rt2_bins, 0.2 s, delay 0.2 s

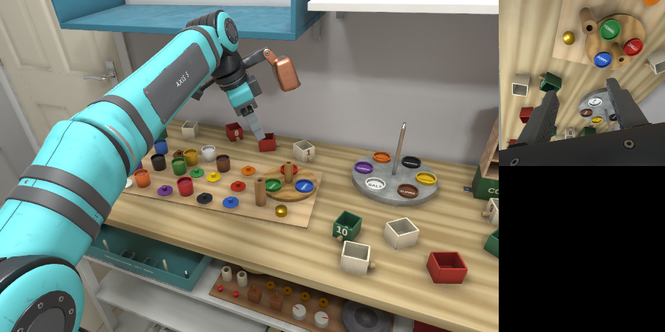R 552 -183 261, 9 -33 -94, 97 26 0, 56. Camera -154 -244 641, 82 10 -57, 8 -100 -6

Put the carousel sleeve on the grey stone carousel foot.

0 130 128 117 152 132 116 124
